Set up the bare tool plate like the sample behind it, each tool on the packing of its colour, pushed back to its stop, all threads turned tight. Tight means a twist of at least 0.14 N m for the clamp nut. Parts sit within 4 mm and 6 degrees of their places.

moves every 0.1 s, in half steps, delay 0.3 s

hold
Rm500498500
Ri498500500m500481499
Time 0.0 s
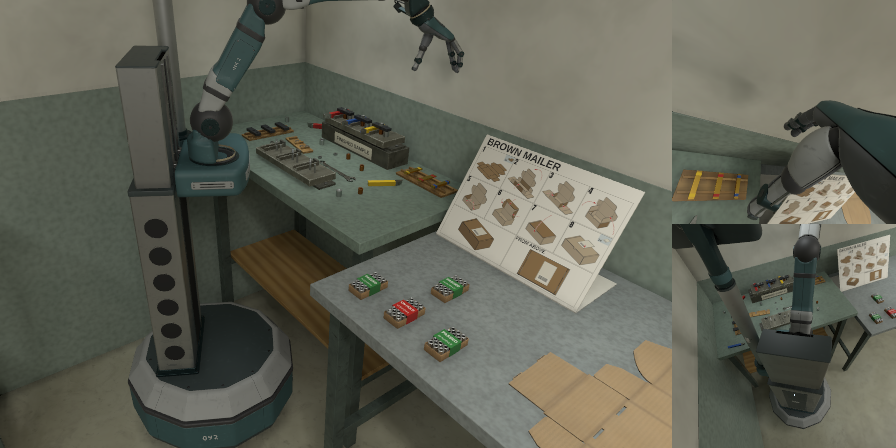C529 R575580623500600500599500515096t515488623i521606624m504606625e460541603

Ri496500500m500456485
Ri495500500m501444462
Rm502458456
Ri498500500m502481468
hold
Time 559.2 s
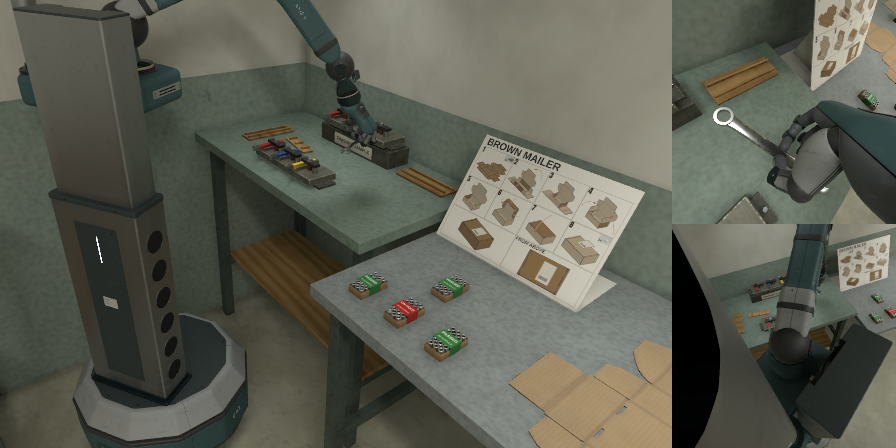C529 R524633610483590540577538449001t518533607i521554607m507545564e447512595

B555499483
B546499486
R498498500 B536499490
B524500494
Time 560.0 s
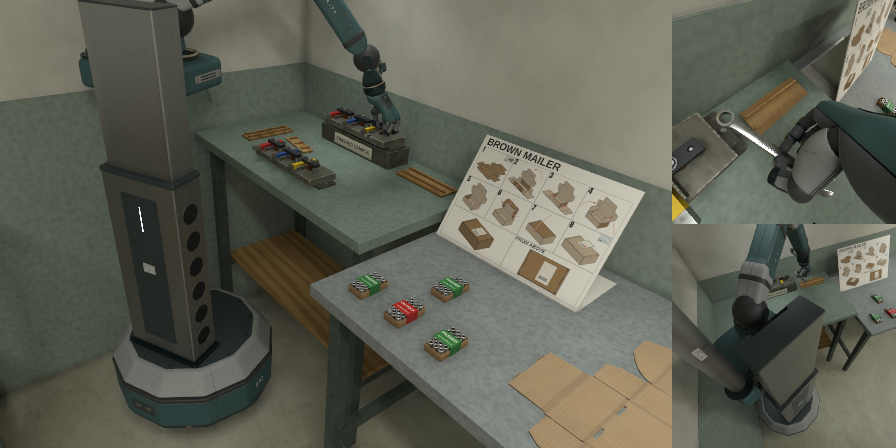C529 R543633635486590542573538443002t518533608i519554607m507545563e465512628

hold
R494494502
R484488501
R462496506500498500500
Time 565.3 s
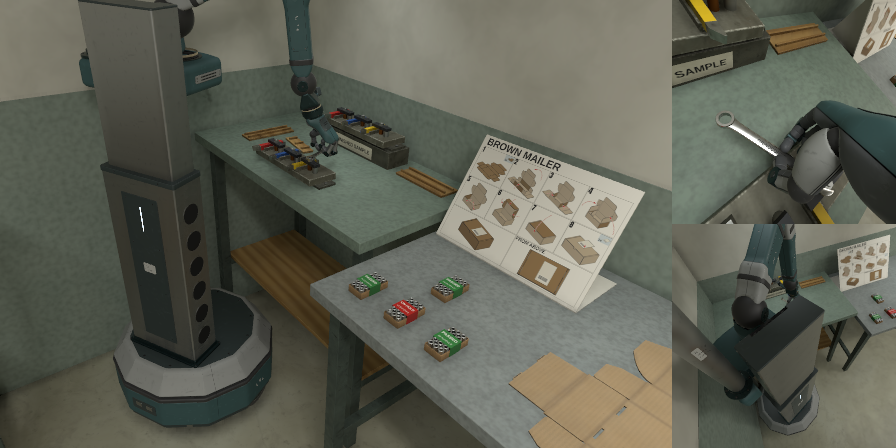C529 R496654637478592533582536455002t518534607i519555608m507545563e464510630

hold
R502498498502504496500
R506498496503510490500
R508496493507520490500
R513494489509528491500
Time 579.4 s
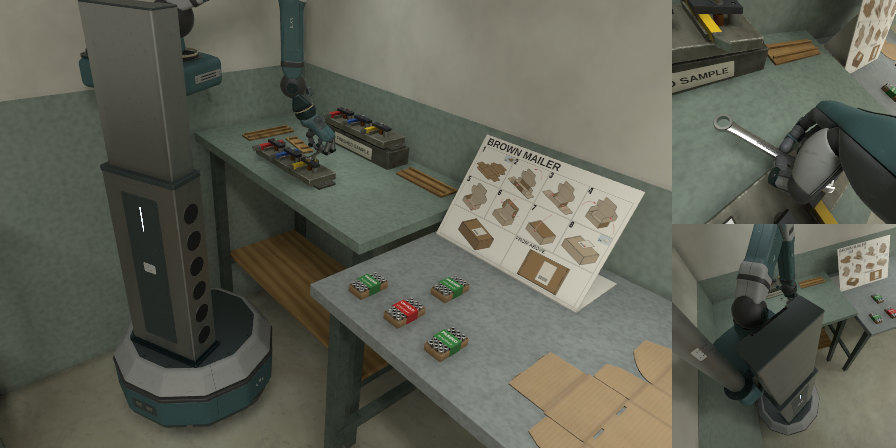C529 R496653637489594533586526455002t517534607i518555609m507545563e465510630

R494502504494486502500
hold
R500500504
R500500506500498500500
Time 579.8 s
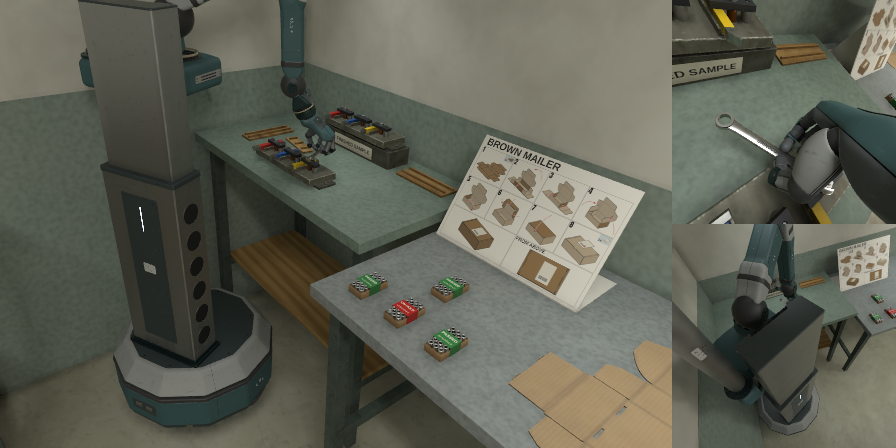C529 R495654637486595528589525463002t517534607i518556609m507545563e465510630

R496500506
R498498506500498500500
R502498506
R501500508500498500500
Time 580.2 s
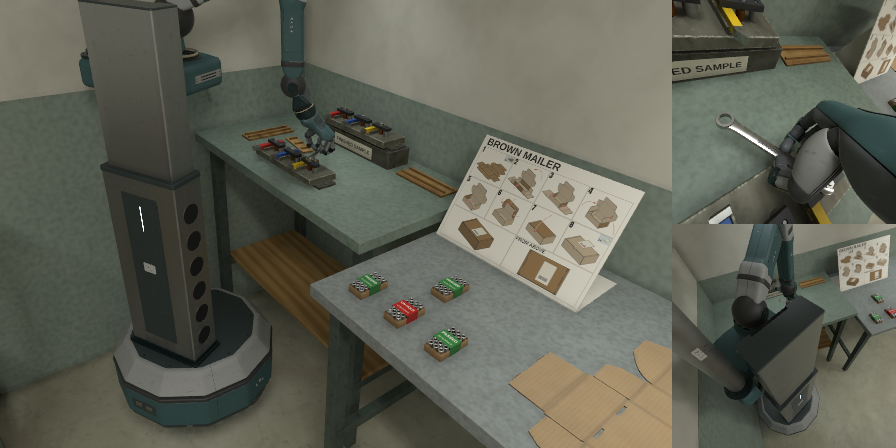C529 R494654638485595527590524465002t517534607i518556609m507545563e465510631

R499498510500498500500
R499494512500496500500
R499492512
R497486510500498500500
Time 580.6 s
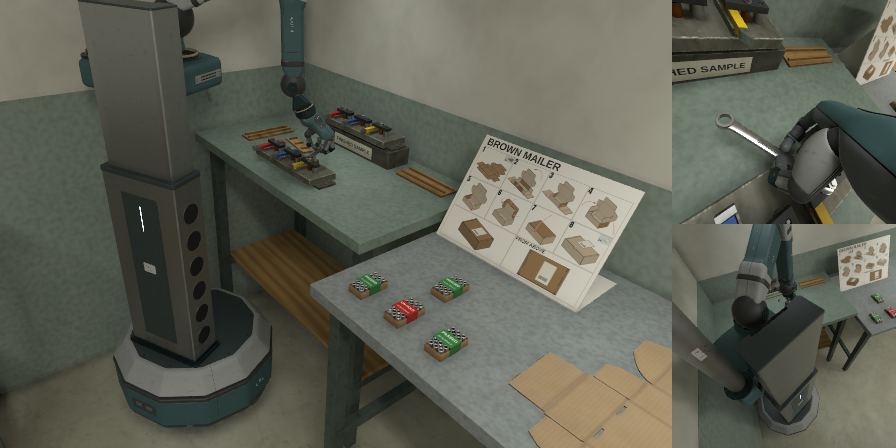C529 R494654640484595526591524466002t517534607i518556609m507545563e465510632

R500482506500498500500
hold
R500496502
hold
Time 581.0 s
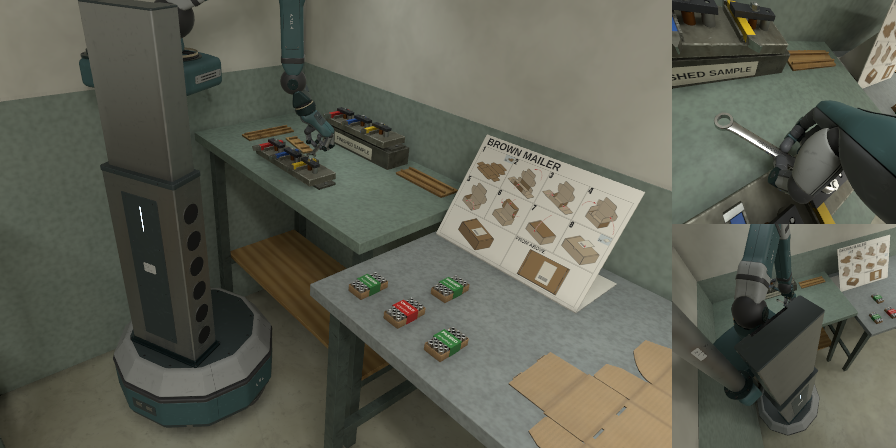C529 R494652642484595526591524468002t517534607i518556609m507545563e463508633

hold
R496492504502502498500
R491486511504504498500
R482484527508508499500
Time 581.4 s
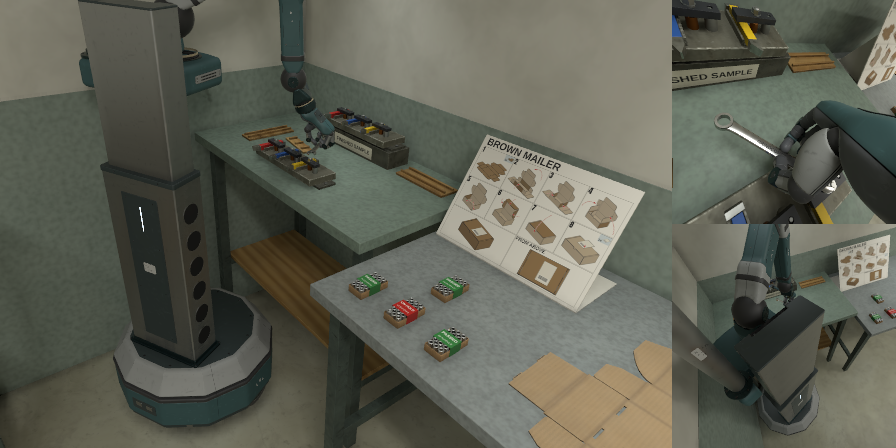C529 R494651642484595526592524468002t517534607i518556609m507545563e462507634

R471486542512514497500
R465488552516516495500
R463490554516516495500
R467492548516514497500
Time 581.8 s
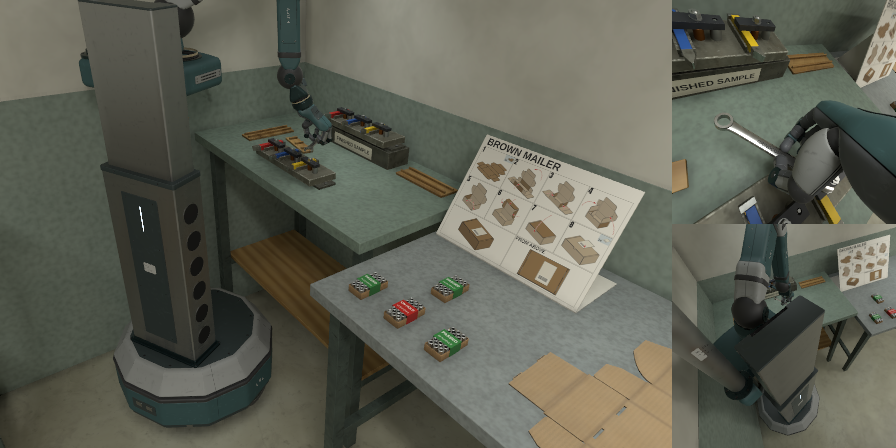C529 R491648646486594531590525465002t517534607i518556609m507545563e461505635

R474496538514512499500
R482502527510508499500
R489506515
R496504508
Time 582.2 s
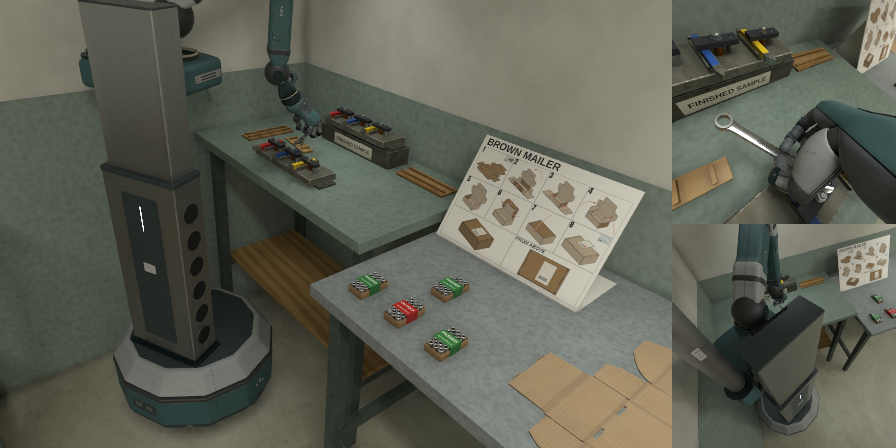C529 R484646656493590542587526458002t517534607i518556609m507545563e459504642

R498502504
hold
hold
Rt503511493i501493497
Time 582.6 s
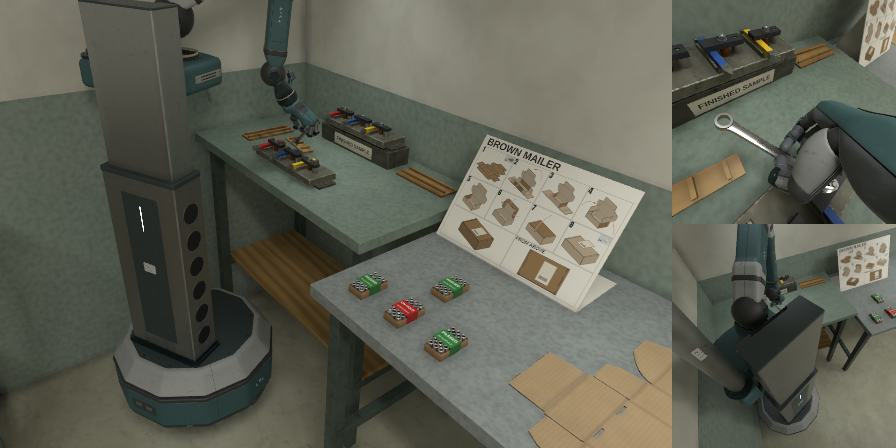C529 R482647659495589546586527457002t517534607i518556609m507545563e460505645

Rt503512492i501492496
hold
hold
hold
Rt502511493i501493497
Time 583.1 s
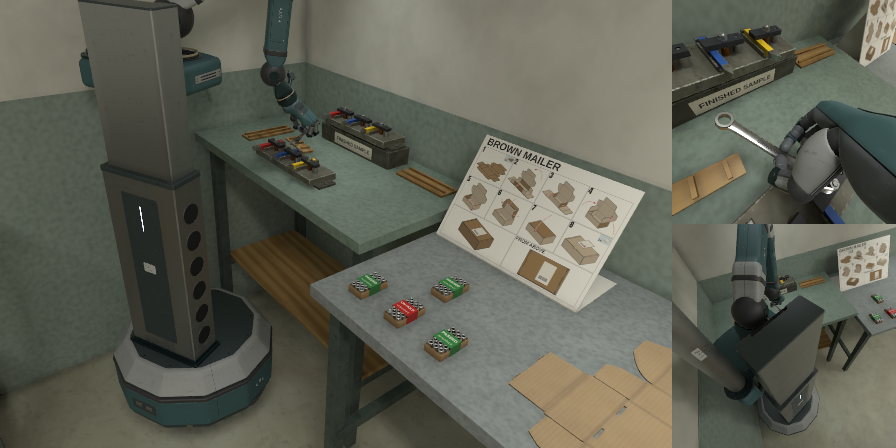C529 R482647660495589546586527457002t518534607i518556609m507545563e460505646

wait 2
R500504500500500498500t502510493i501494497
R500510500498498498500
R500512500498498498500
R502510498
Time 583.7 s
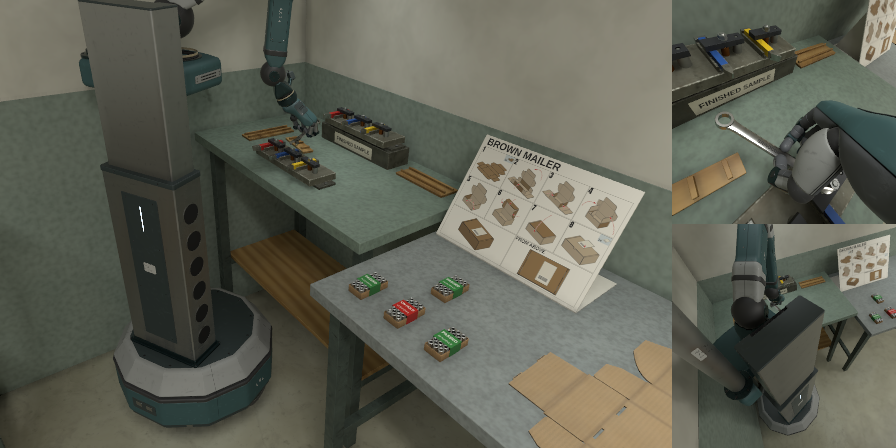C529 R482647660495589546586527457002t518534607i518556609m507545563e460505646

R502506496t502509494
R500502494
Rt502509495
R498500498
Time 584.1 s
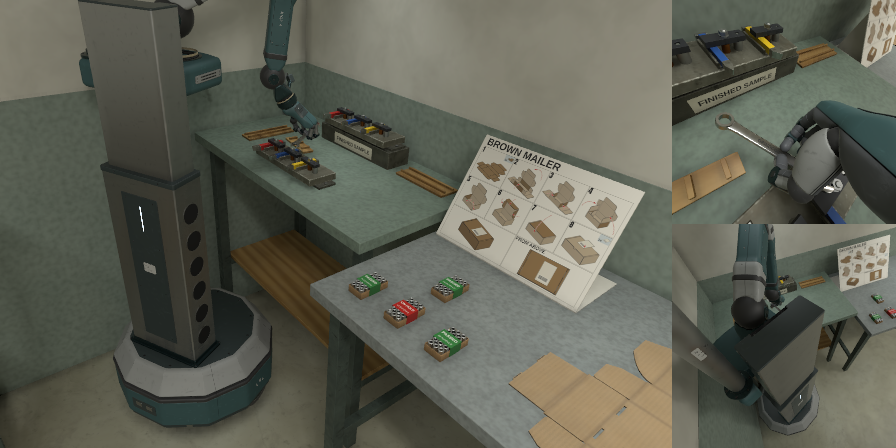C529 R482649659495589545587526458002t518534606i518557609m507545563e462508646

R496500500
R494500500500498500500
R496498498t502508496i502491495
R500498496500500500500
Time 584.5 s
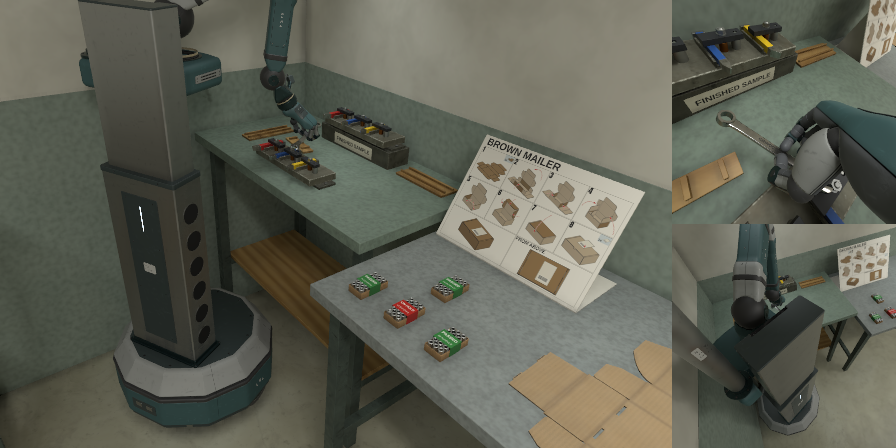C529 R483650659496589545587526457002t518535606i518557610m507545563e462508645

R502500494
R502500494500502502500
R498500496
R494500498500500500500
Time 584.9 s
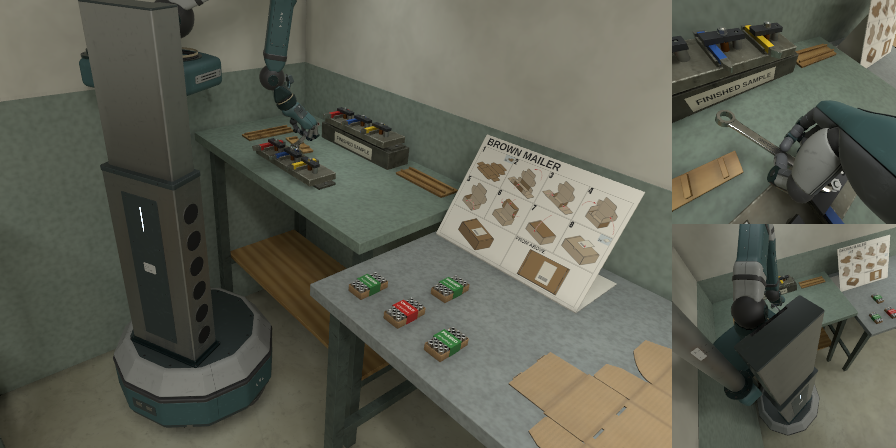C529 R482649659496589545587525458002t519535606i519557610m507545563e462508645

R492500499
R492500498
R494500496
R498500494
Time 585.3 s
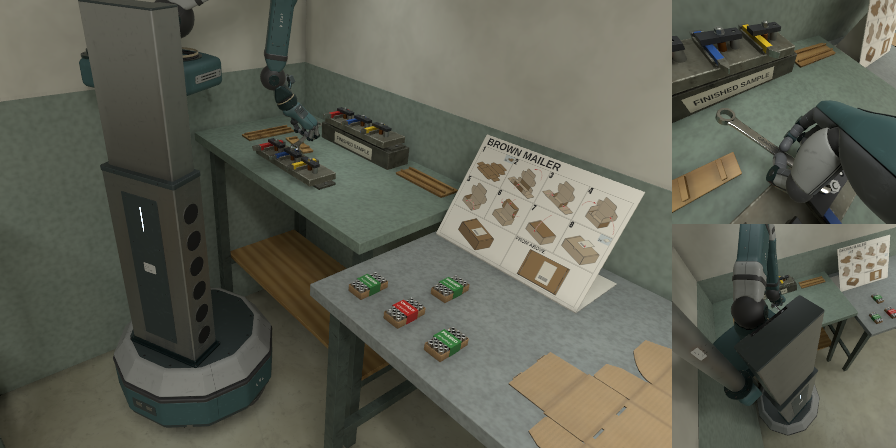C529 R483649658495589544587526457002t520534606i519557610m507545563e462508645

R499502492
R497502490498500502500t498508496i501491494
R495502490
R495502492
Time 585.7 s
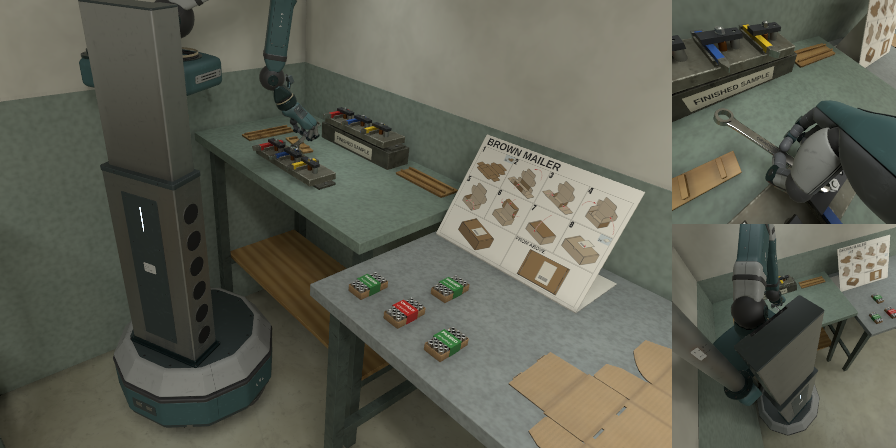C529 R482650658496590544587525457002t520534606i519557610m507545563e462508645

R493502492
R493504492
R493502492
hold
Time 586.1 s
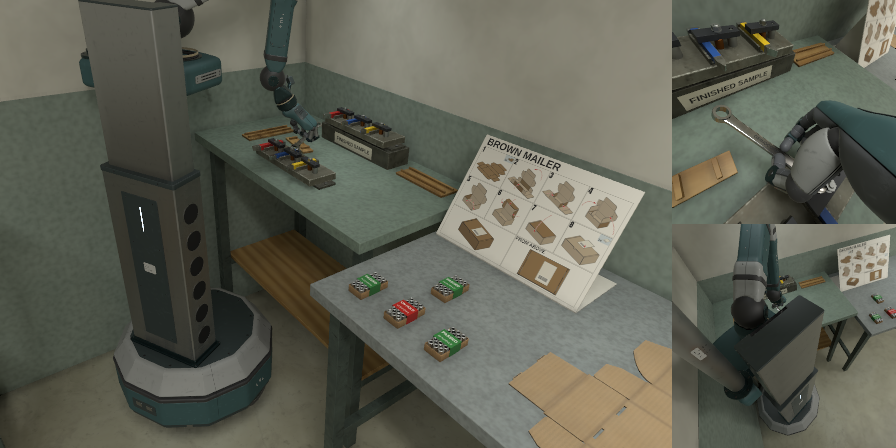C529 R482650657495590543587525457003t520533607i518557610m507545563e462508644

hold
hold
R496502502500498500500
R498500506500496500500
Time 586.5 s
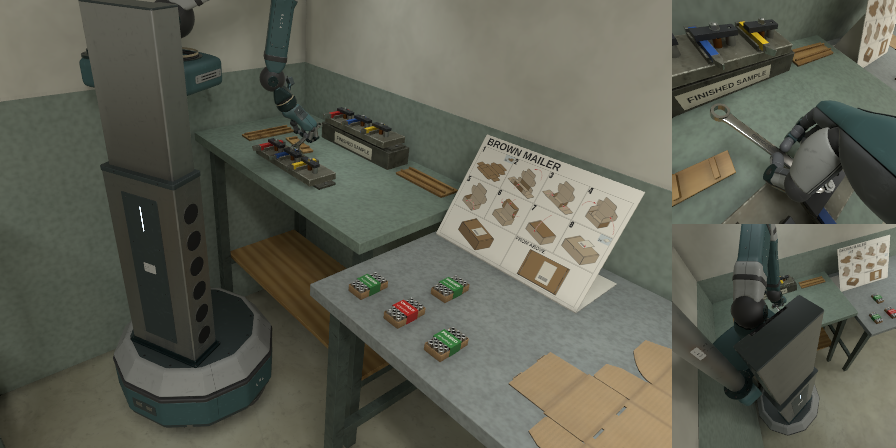C529 R482650656495590543587525457003t523533607i518556609m507545563e463509643

R499498510500496500500
R501498512500496500500t495509495
R503496512
R503492510500498500500
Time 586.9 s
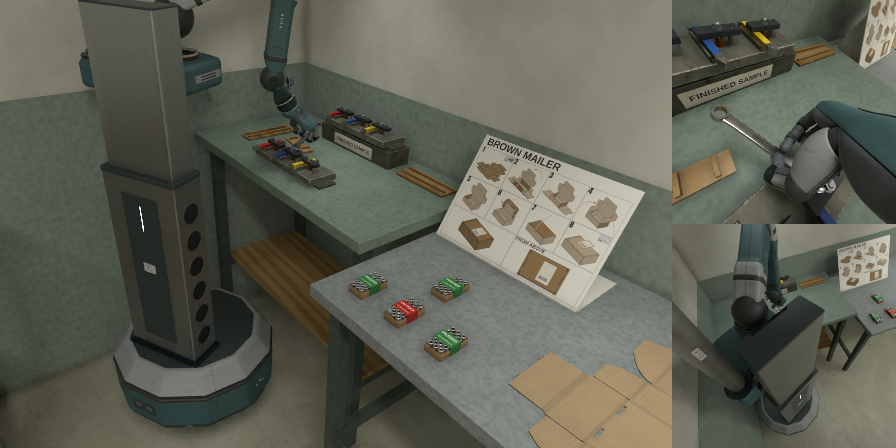C529 R482650657494590543587525458003t522533607i518556609m507545563e463509644

R501486508500498500500
R500482506500498500500
R500488504
Rt502505498i501496498
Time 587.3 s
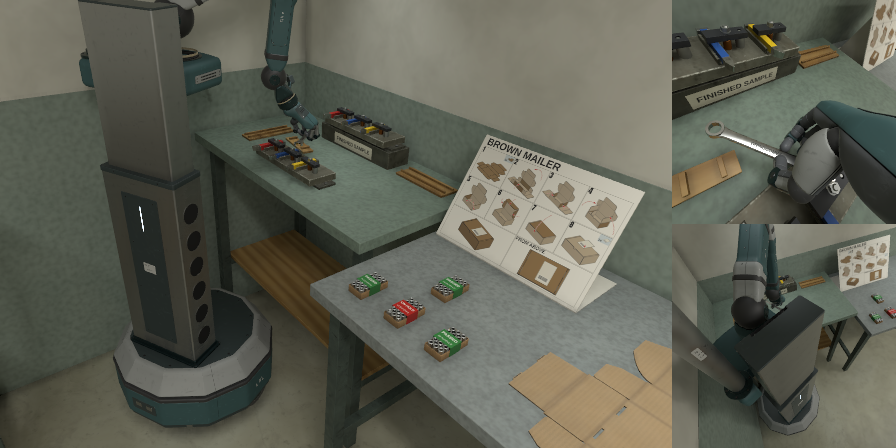C529 R483649659494590543588525460002t517533607i518556609m507545563e462508645

R500500500i501496499
Rt501501502i500500502m499498512
Rt500502502
Rt500503501
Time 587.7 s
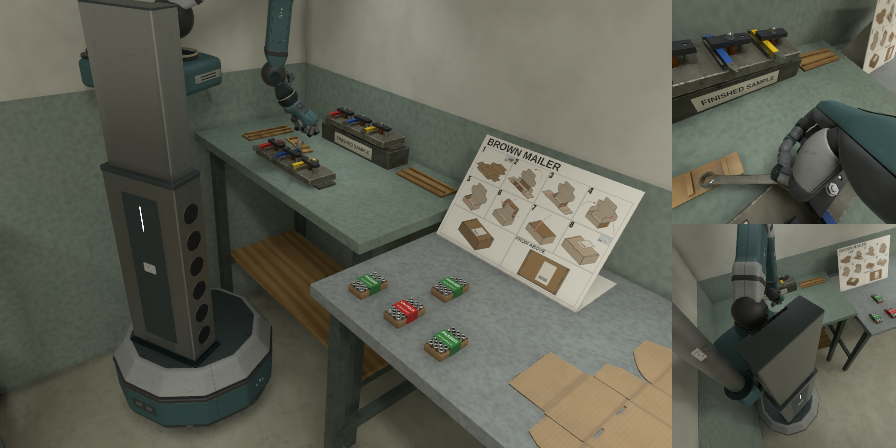C529 R483647659493590543588525461000t517539604i520550606m507545563e460506646

Rt500504500
Rt501502499i500497499m500500499
Ri500497498m500500498
R500500500498498500500t501499499i500499499
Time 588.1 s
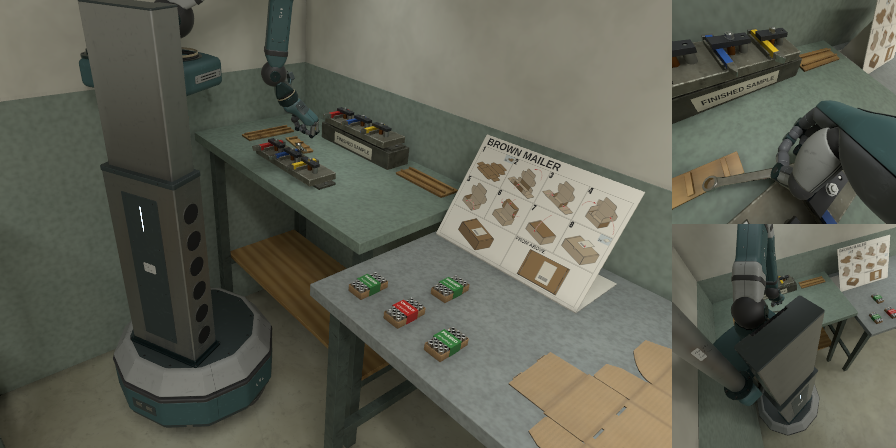C529 R483647659493590543588525461000t517540607i519552608m506543574e460505646

R500502502496494500500t500495500i499506500
R498504504494488500500t500491500i498513500m500500501
R496508504490480499500t500490500i498513500m500500502
R496510506486474497500t500492500i499510500
R496510508486470497500
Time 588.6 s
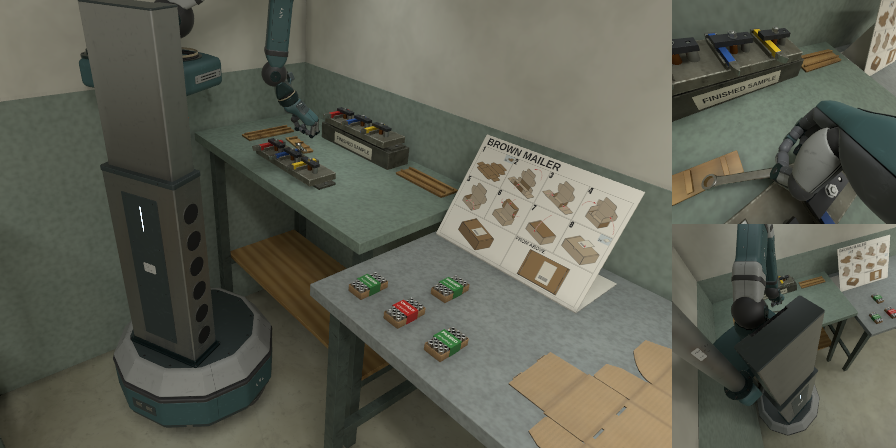C529 R483648660492591541590525463000t517537606i519554608m506543572e460506646

R496510508484468497500
R494512508484466499500
R494512508484466499500
R493512510484466497500
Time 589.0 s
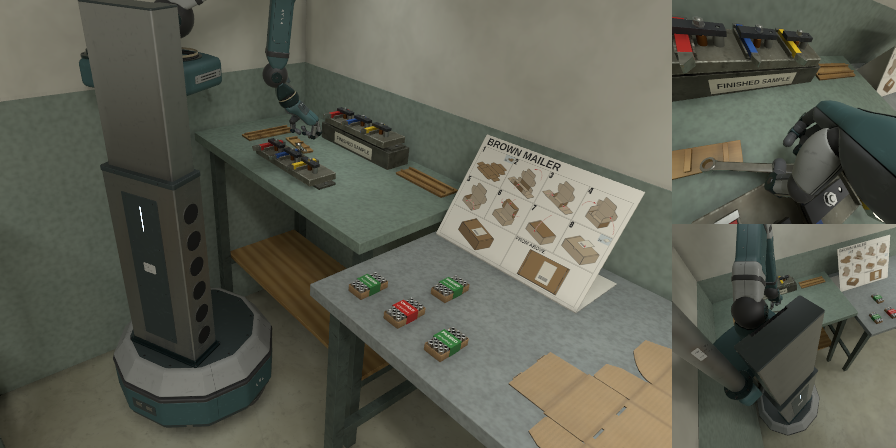C529 R481650660486594530596520479011t517528606i518566608m506543574e461507647

R493512510486466497500
R494510508486470497500
R496508506488474497500
R496506506490480499500
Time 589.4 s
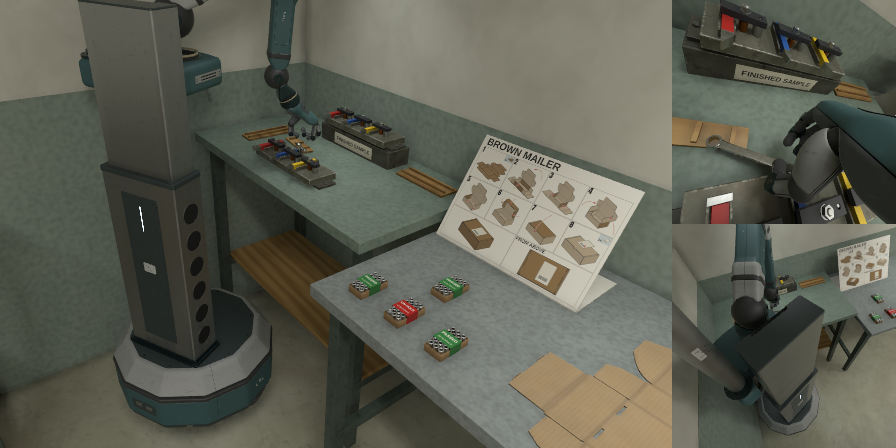C529 R480653661482597514598517502012t517528606i518566608m506543574e461508649

R496506504494486500500
R498504504496490500500
R500502502498494500500
hold
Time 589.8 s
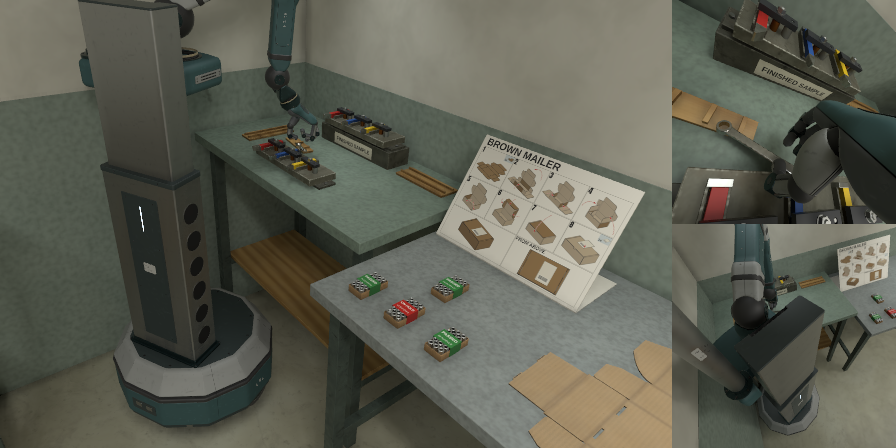C529 R479654662482598503597517518012t517528606i518566608m506543574e461509651

hold
R500506500500502506500
R500510502497504514500
R502514502497504520500
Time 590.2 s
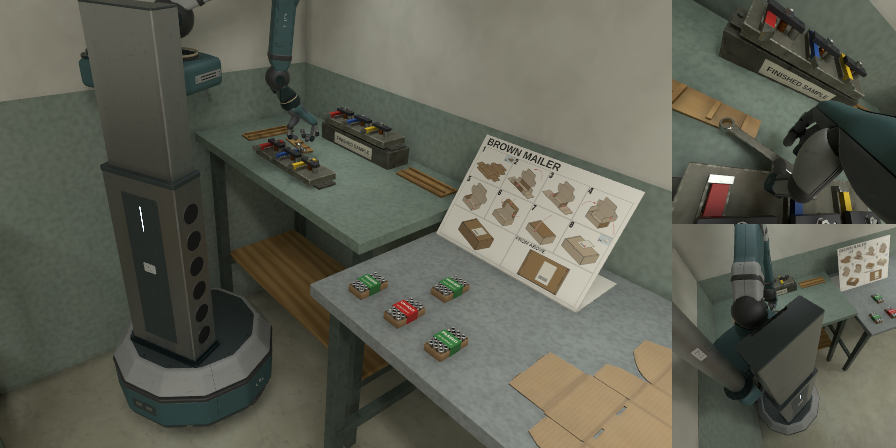C529 R479655662482598501596517521012t517528606i518566608m506543574e461510652

R502518500495506524500
R502520500497504516500
R500520500500502506500
R500516500
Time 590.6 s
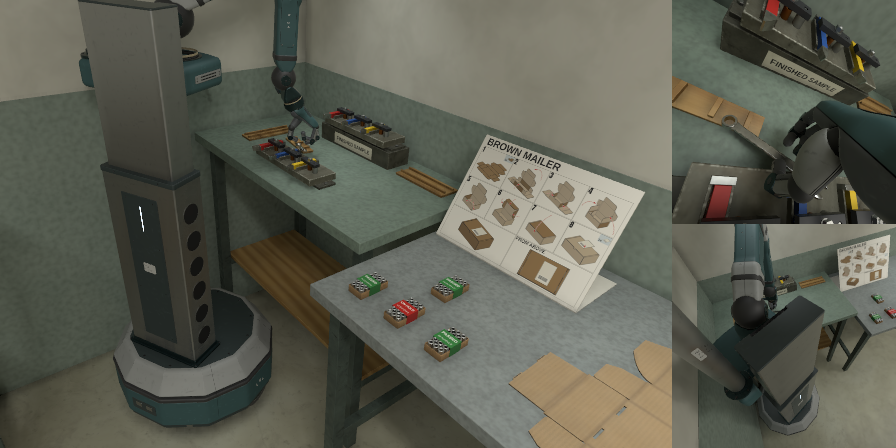C529 R478657662472596499594528518012t517528606i518566608m506543574e462510652

R500510500
R500504500500500500500
R500502500
hold
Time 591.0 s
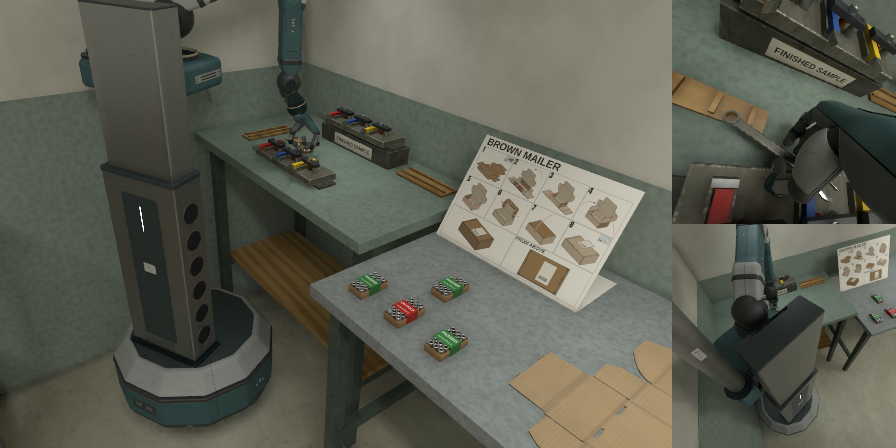C529 R478661662467594499593533516012t517528606i518566608m506543574e464514653

hold
Rt500505500i500495500
hold
Ri500495500
Ri501495500
Rt500501500i501495500
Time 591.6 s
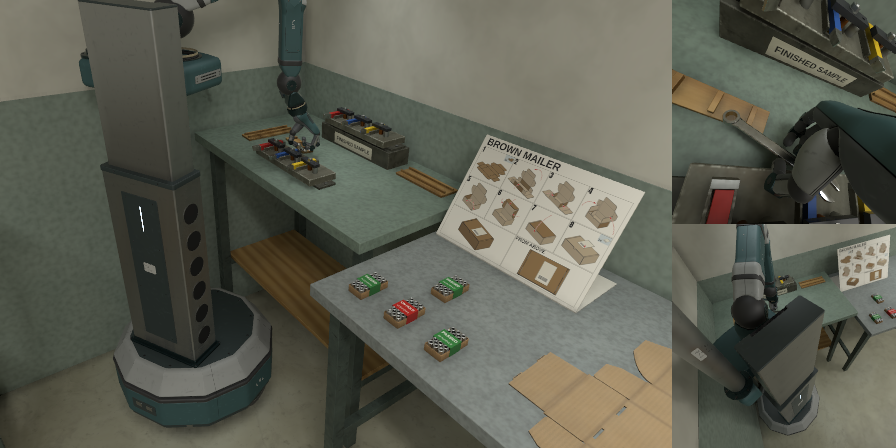C529 R478661662467594499593533516011t517529606i518566608m506543574e464514653

Rt500501500i501494500
Rt500502500i500497500
Rt500499500i500499499
Rt500502498i500497497m500500499
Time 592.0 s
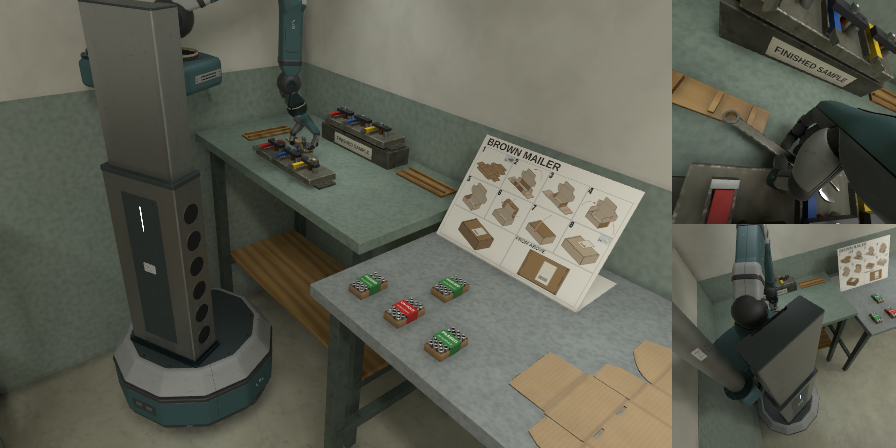C529 R478661662467594499593533516003t517533606i518559608m506543574e464514653

Rt501504497i501494496m500500497
Rt501506497i501494497
Rt501506497m500500497
Rt501507496i501494498m500500497
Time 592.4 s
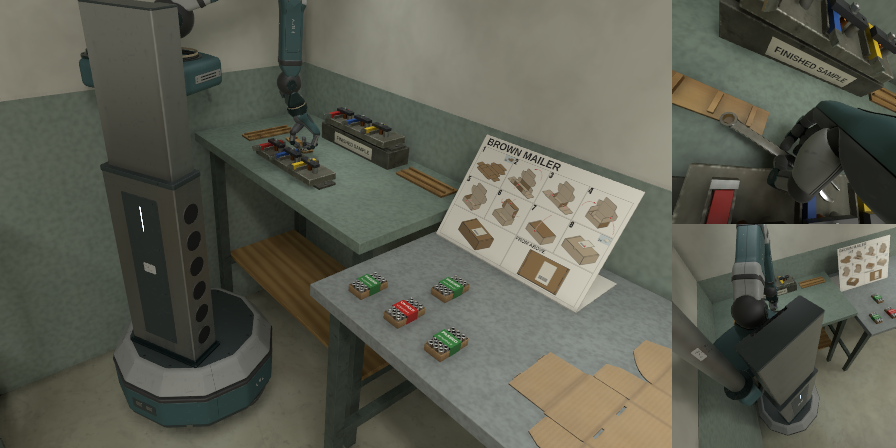C529 R478661662467594499593533516002t517533606i518557608m506543574e464514653

Rt501508496m500500497
Rm500500497
hold
Rm500500497
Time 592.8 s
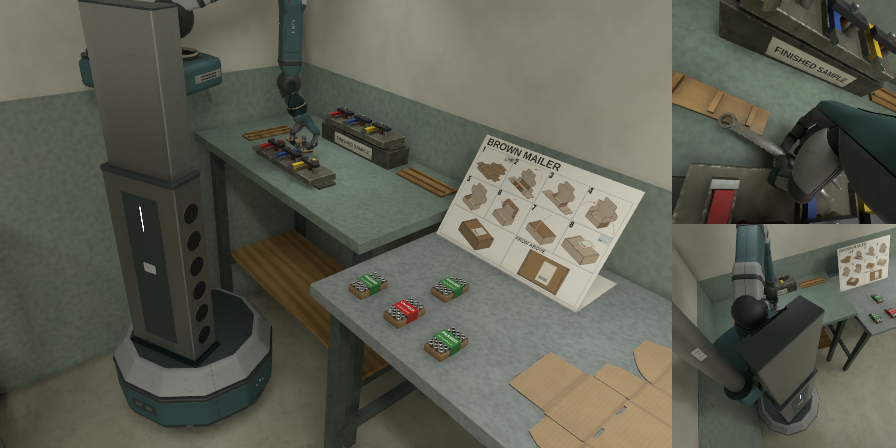C529 R478661662467594499593533516001t518534607i519556607m506543570e464514653

hold
R500496500t501508495m500500497
R502490500
R506480498
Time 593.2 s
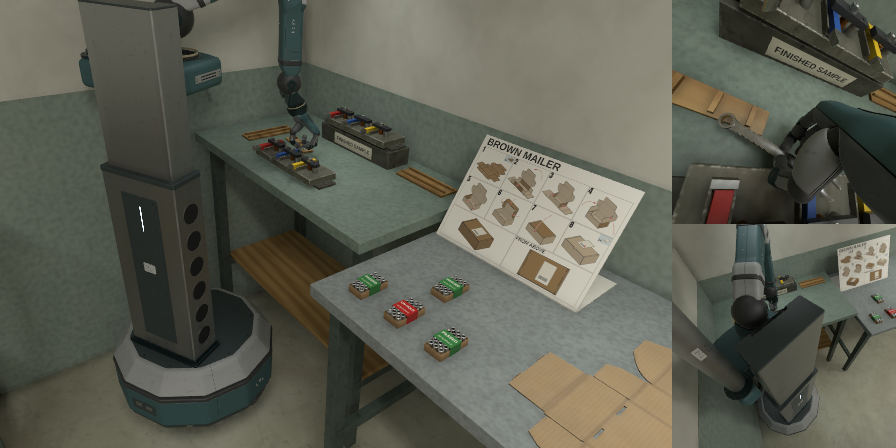C529 R478661662467594499593533516001t517534607i519555607m506543567e464514653

R510474497i501495499m500501498
R522480493500502498500
R535490488500504496500
R543498483500504496500
